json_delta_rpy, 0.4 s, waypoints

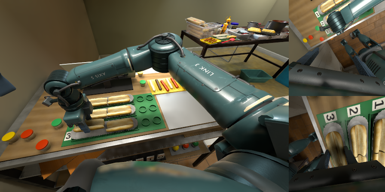R 424 76 76, 0 -1 -100, 98 -22 0, 45. L 350 140 374, 0 -1 -100, -80 -60 1, 110. Base. Head -24 44. Camera 104 -33 476, 66 -29 -70, -41 -91 0

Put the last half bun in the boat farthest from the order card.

{"right": {"position": {"x": -0.1, "y": -0.3, "z": -21.2}, "grip": 0.39}, "left": {"position": {"x": 0.1, "y": 0.3, "z": -0.3}}, "base": {"forward": -0.1, "left": -0.2, "turn_left": 0.0}}
